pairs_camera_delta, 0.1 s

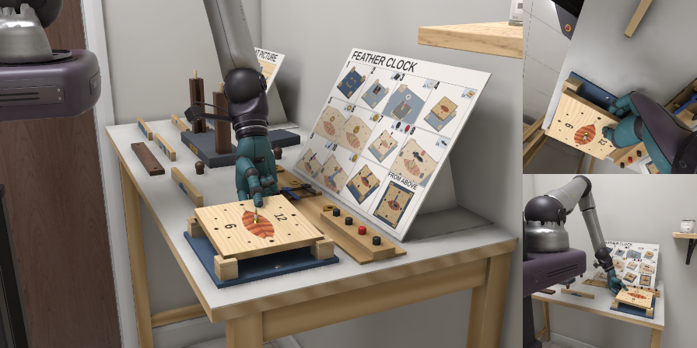R -6 55 958, 23 61 -76, -8 79 61, 7, tips 15 37 123, 25 59 125, 6 59 126, -10 43 56, -22 42 51. Base. Camera 410, -2 -95 -32

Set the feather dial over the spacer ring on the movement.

position x=+0 y=+4 z=+1 rotation rx=+5.5 ry=+0.0 rz=+1.1 grip=-7 thumb thumb_x=+2 thumb_y=+15 thumb_z=-6 index index_x=-2 index_y=-9 index_z=-3 middle middle_x=+0 middle_y=-9 middle_z=-4 ring ring_x=+0 ring_y=+0 ring_z=+0 little little_x=+0 little_y=+0 little_z=+0 | base forward=+0 left=+0 turn_left=+0.0
